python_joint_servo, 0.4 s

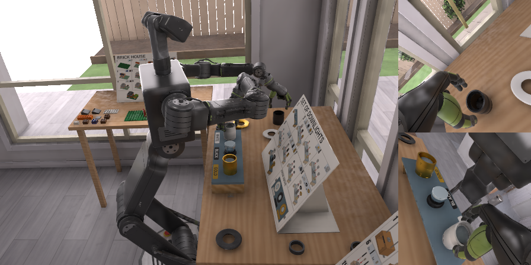R joints 79 -13 -93 70 115 -102 -113, 301 111 944, -1 0 -100, -95 -32 1, 55, tips 16 11 124, 24 80 125, 7 81 126, -10 40 66, -21 39 59. L joints 62 45 -63 76 69 -54 1, 615 266 916, 0 0 -100, -90 43 0, 66, tips 15 -7 125, 24 -88 126, 6 -87 126, -10 -40 66, -22 -39 60. Torso joints 461. Base. Camera -52 -1200 1752, 13 84 -52, 98 -21 -8
right.servo_j([1.385, -0.218, -1.617, 1.224, 1.999, -1.783, -1.975])
right.gripper.move(0.055)
right.move_thumb(0.016, 0.011, 0.124)
right.move_index(0.024, 0.080, 0.125)
right.move_middle(0.007, 0.081, 0.126)
right.move_ring(-0.010, 0.040, 0.066)
right.move_little(-0.021, 0.039, 0.059)
left.servo_j([1.081, 0.791, -1.102, 1.328, 1.203, -0.945, 0.012])
left.gripper.move(0.066)
left.move_thumb(0.015, -0.007, 0.125)
left.move_index(0.024, -0.088, 0.126)
left.move_middle(0.006, -0.087, 0.126)
left.move_ring(-0.010, -0.040, 0.066)
left.move_little(-0.022, -0.039, 0.060)
torso.move(0.461)
base.move(0.000, 0.000, 0.000)

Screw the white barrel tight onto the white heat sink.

right.servo_j([1.401, -0.241, -1.636, 1.208, 1.991, -1.805, -2.032])
right.gripper.move(0.039)
right.move_thumb(0.016, 0.021, 0.124)
right.move_index(0.023, 0.077, 0.125)
right.move_middle(0.007, 0.076, 0.125)
right.move_little(-0.021, 0.039, 0.058)
left.servo_j([1.081, 0.789, -1.102, 1.324, 1.204, -0.944, 0.011])
left.gripper.move(0.065)
left.move_thumb(0.015, -0.006, 0.125)
left.move_index(0.024, -0.087, 0.126)
left.move_ring(-0.010, -0.040, 0.065)
left.move_little(-0.021, -0.039, 0.060)
